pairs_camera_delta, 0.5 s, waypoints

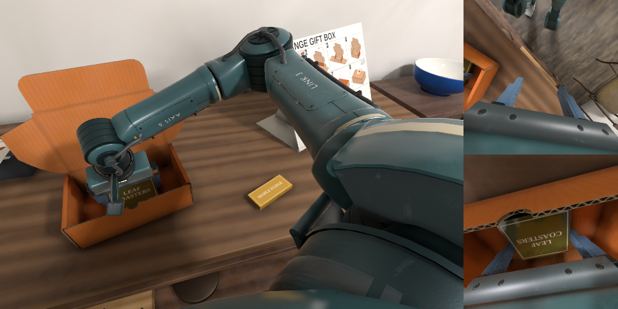R -237 87 537, -15 51 85, -89 31 -34, 108. L -385 167 278, 6 76 65, -64 53 -56, 70. Base. Head -45 42. Camera 448, 0 -74 -67

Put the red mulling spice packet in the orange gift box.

R: position x=+0 y=-10 z=-9 grip=+2 | L: position x=-1 y=+0 z=+1 rotation rx=+0.1 ry=-0.1 rz=+0.2 | base forward=+0 left=+0 turn_left=+0.0
